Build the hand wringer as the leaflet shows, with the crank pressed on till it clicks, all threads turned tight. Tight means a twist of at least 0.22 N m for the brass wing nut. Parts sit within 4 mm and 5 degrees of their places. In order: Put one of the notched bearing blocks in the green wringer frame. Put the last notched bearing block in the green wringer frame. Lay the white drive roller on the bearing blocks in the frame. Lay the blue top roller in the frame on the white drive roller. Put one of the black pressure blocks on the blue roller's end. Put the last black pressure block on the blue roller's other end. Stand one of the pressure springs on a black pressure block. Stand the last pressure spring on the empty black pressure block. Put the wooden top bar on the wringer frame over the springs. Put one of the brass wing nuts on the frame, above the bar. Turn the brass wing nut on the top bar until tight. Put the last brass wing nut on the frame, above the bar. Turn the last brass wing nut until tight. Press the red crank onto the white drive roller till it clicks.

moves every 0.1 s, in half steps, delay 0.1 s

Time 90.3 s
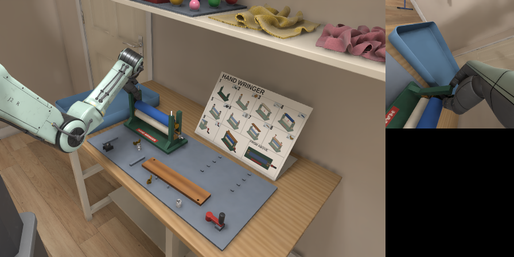C535 R443642514532589533430499571011t518535648i521578650m508554576r486551567e415616403

Rt502493501m500499509r500498509
Rr500499506
Rt502495501m500501504r500500504
Rt502496501m500500503
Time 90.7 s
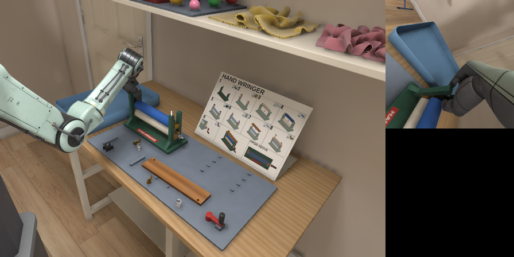C535 R443642514532589533430499571018t519530648i520582650m508553585r486548577e415616403

Rm500499504
hold
R499488497t501500500i500498500
R497462492t501505499i501494499m500500499r500500499
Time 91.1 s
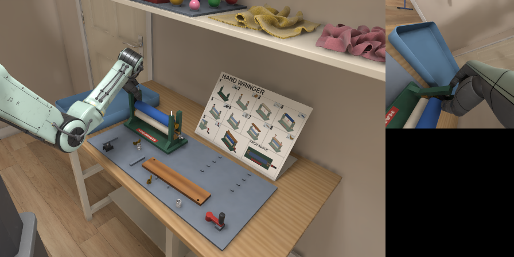C535 R443642514532589533430499571019t519529649i520582650m508552589r486548579e415616403

R490440486t500512498i501489498m500500496r500500497
R482434474t500501500i500501500m499500500r500500501
R473460458497500501500
R466506438494500504500
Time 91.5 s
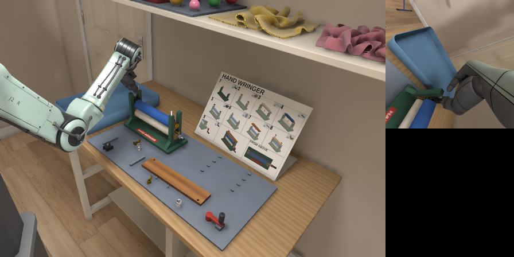C535 R441631510532589533430499571008t520536648i521575649m508552587r486548578e414615403

R462540424494500504500
R464552420494500504500
R466556421494500504500
R468558422493500506500
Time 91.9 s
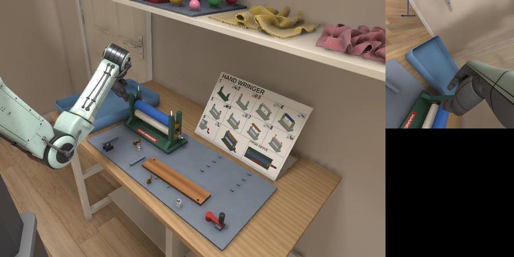C535 R434636495529591530430500571016t520531648i521581650m508552589r486548580e409623391

R471560423493500506500
R475562424494500504500
R476564427494500504500
R476564429494500504500
